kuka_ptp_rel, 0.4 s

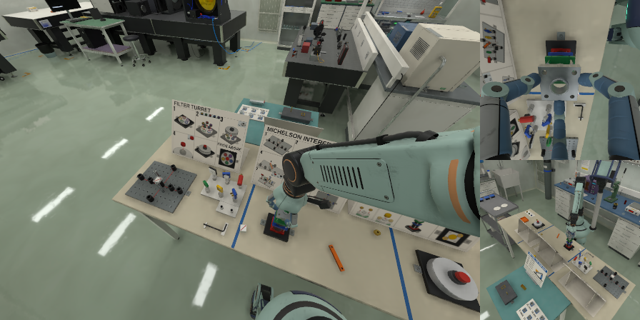R joints -32 3 133 -7 40 -112, 283 165 177, 2 -2 -100, -86 51 -3, 51, tips 0 -39 146, 33 18 146, -21 11 145. Torso joints 314. Base. Camera 41 235 699, 59 20 -78, 33 -95 0

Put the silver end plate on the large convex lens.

PTP_REL {A1 0.05, A2 1.12, A3 0.57, A4 -0.25, A5 -1.67, A6 0.27}
GRIP(35.8)
